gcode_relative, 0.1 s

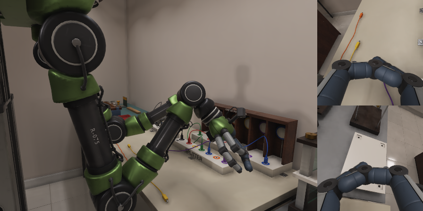R 447 -394 174, -9 -81 -57, -90 -18 40, 0, tips 0 -11 146, 12 -22 97, -12 25 146. L 546 184 127, -41 71 -57, 90 21 -39, 0, tips 0 11 145, 12 21 97, -12 -25 146. Base. Camera 22 -710 419, 48 85 -19, 87 -49 0

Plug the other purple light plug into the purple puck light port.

T1 G91 G1 X-0.7 Y1.4 Z0.8 A0.0 B0.0 C0.0 S0.3
T2 G91 G1 X-0.6 Y1.3 Z0.1
M100 (base) -0.5 1.0 0.0
